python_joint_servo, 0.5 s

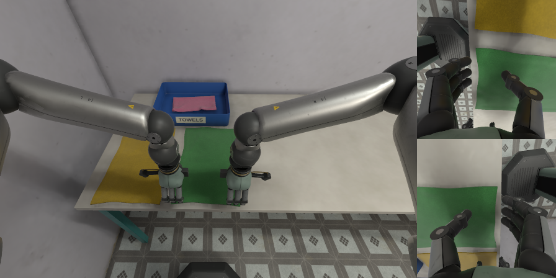R joints 101 25 -115 122 -67 -3 6, 407 -94 86, 2 0 -100, -100 2 -2, 56, tips 0 -37 145, 23 36 147, 0 36 147, -23 36 147. L joints 103 27 -118 123 -66 -3 1, 415 116 86, 3 1 -100, 100 -3 3, 55, tips 0 37 145, 23 -36 147, 0 -36 147, -23 -36 146. Torso joints 741. Base. Head 0 48. Camera 134 0 666, 67 0 -75, 0 -100 0
right.servo_j([1.767, 0.431, -2.006, 2.129, -1.177, -0.055, 0.106])
right.gripper.move(0.056)
right.move_thumb(0.000, -0.037, 0.145)
right.move_index(0.023, 0.036, 0.147)
right.move_middle(0.000, 0.036, 0.147)
right.move_ring(-0.023, 0.036, 0.147)
left.servo_j([1.799, 0.478, -2.051, 2.138, -1.155, -0.053, 0.010])
left.gripper.move(0.055)
left.move_thumb(0.000, 0.037, 0.145)
left.move_index(0.023, -0.036, 0.147)
left.move_middle(0.000, -0.036, 0.147)
left.move_ring(-0.023, -0.036, 0.146)
torso.move(0.741)
base.move(0.000, 0.000, 0.000)
head.move(-0.002, 0.837)

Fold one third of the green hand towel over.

right.servo_j([1.665, 0.401, -2.074, 2.079, -1.118, -0.189, 0.091])
right.move_index(0.023, 0.037, 0.147)
left.servo_j([1.701, 0.441, -2.124, 2.073, -1.080, -0.174, -0.047])
left.gripper.move(0.056)
left.move_thumb(0.000, 0.038, 0.145)
